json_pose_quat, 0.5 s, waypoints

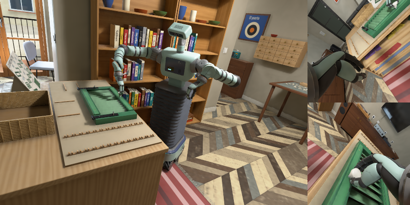R 618 -167 92, 1 -1 -100, 64 77 0, 24, tips 13 20 104, 20 56 105, 5 57 105. L 538 325 191, 0 0 -100, -91 42 0, 12, tips 12 -27 104, 20 -51 105, 6 -52 105. Base. Camera 1608 612 600, -82 -41 -40, -50 86 13
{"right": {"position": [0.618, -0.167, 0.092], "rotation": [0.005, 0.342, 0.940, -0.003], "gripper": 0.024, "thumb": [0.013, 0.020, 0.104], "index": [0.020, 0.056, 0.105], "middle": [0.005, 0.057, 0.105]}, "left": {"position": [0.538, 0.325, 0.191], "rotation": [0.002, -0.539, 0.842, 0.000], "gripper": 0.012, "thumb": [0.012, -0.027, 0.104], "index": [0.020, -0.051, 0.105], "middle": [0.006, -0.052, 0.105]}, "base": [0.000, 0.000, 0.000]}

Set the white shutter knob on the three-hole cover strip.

{"right": {"position": [0.618, -0.167, 0.088], "rotation": [0.002, 0.342, 0.940, 0.002], "gripper": 0.009, "thumb": [0.014, 0.039, 0.099], "index": [0.019, 0.047, 0.103], "middle": [0.005, 0.048, 0.102]}, "left": {"position": [0.538, 0.324, 0.191], "thumb": [0.013, -0.027, 0.104], "middle": [0.005, -0.053, 0.105]}, "base": [-0.001, 0.000, 0.000]}
